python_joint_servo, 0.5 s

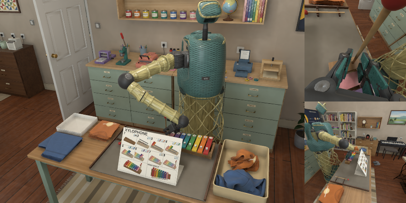R joints 91 47 52 120 96 96 32, 422 -302 118, -52 -47 -71, -66 75 -2, 24. Torso joints 785. Base. Camera 2045 -275 1266, -87 -7 -48, -6 100 -5
arm.servo_j([1.589, 0.812, 0.907, 2.094, 1.670, 1.675, 0.556])
arm.gripper.move(0.024)
torso.move(0.785)
base.move(0.000, 0.000, 0.000)

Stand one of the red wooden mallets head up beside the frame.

arm.servo_j([1.592, 0.816, 0.907, 2.100, 1.668, 1.671, 0.556])
arm.gripper.move(0.000)
